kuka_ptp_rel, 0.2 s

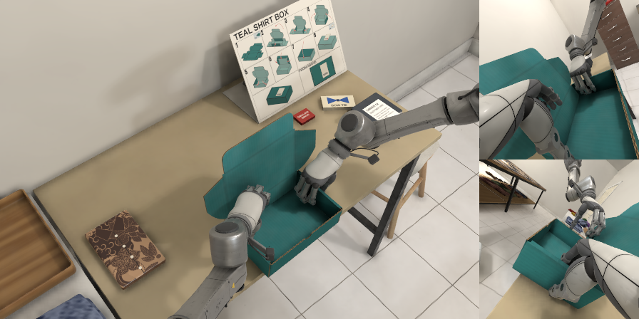R joints 65 50 -99 73 -21 39 76, 623 -137 32, 0 20 -98, 2 98 20, 15, tips 14 27 136, 24 55 132, 6 61 134, -11 64 131. L joints 62 54 -91 101 0 -6 77, 640 52 107, 19 -33 -93, -51 77 -38, 90, tips 8 13 132, 25 -93 136, 6 -93 135, -11 -90 132. Torso joints 762. Base. Camera 151 529 1148, 49 -41 -77, -64 -77 1

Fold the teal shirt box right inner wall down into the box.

R: PTP_REL {A1 -0.29, A2 0.19, A3 0.13, A4 -0.46, A5 0.14, A6 0.54, A7 -0.50}
R: GRIP(0.0)
L: PTP_REL {A1 0.47, A2 0.50, A3 -0.23, A4 0.79, A5 0.18, A6 -0.30, A7 0.21}
L: GRIP(69.0)
L: SET_thumb({thumb_x 0.7, thumb_y -7.2, thumb_z -0.4})
L: SET_index({index_x -1.0, index_y 3.4, index_z 0.1})
L: SET_middle({middle_x 0.0, middle_y 1.3, middle_z -0.3})
